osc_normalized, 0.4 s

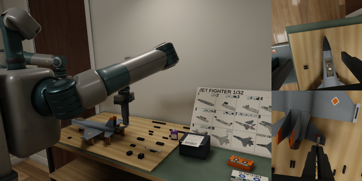R 557 -88 896, -1 0 -100, 100 0 -1, 5. L 455 300 990, 0 1 -100, 100 0 0, 128. Base. Camera -350 -816 1315, 80 57 -20, 57 -82 -6

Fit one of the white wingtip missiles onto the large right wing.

[0.365, 0.451, 0.007, 0.000, 0.000, 0.000, 0.92, 0.000, 0.000, 0.000, 0.000, 0.000, 0.000, -1.00, 0.000, 0.000, 0.000]
